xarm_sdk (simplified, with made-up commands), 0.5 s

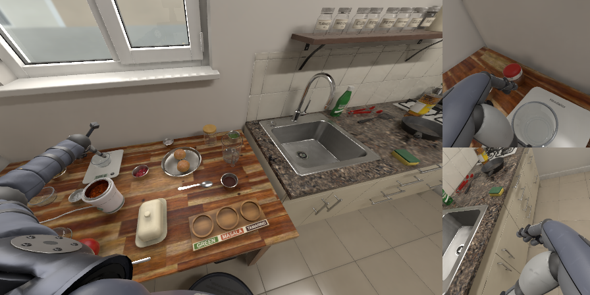R 351 -512 313, 67 47 -58, 46 -87 -18, 96, tips 15 -12 123, 21 106 124, 4 106 125, -13 107 122, -28 104 102. L 458 810 120, 32 14 -94, 7 -99 -12, 96, tips 15 12 123, 24 -103 125, 7 -105 125, -10 -40 66, -21 -39 59. Base. Head 16 44. Camera 128 23 678, 69 20 -69, 28 -96 0
right.set_servo_cartesian([350.5, -512.4, 313.0, -162.4, -52.8, 13.7])
right.set_gripper_position(850)
right.move_thumb(14.9, -12.0, 123.1)
right.move_index(21.1, 105.6, 124.2)
right.move_middle(3.9, 106.3, 125.3)
right.move_ring(-12.5, 106.7, 121.6)
right.move_little(-28.1, 104.4, 102.2)
left.set_servo_cartesian([457.8, 810.4, 120.5, -172.7, -19.1, 1.5])
left.set_gripper_position(850)
left.move_thumb(15.2, 11.8, 123.1)
left.move_index(23.6, -103.5, 125.1)
left.move_middle(6.6, -105.2, 125.4)
left.move_ring(-9.6, -40.3, 65.7)
left.move_little(-21.0, -39.4, 59.1)
base.move(0.0, 0.0, 0.0)
head.move(16.0, 43.9)

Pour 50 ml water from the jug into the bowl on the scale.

right.set_servo_cartesian([351.3, -512.5, 312.6, -162.4, -52.8, 13.6])
left.set_servo_cartesian([457.3, 809.5, 148.3, -173.1, -19.0, 1.6])
left.move_thumb(15.2, 11.9, 123.1)
left.move_index(23.6, -106.0, 124.0)
left.move_middle(6.6, -105.0, 125.5)
left.move_ring(-9.6, -39.9, 65.6)
left.move_little(-21.1, -38.9, 59.2)
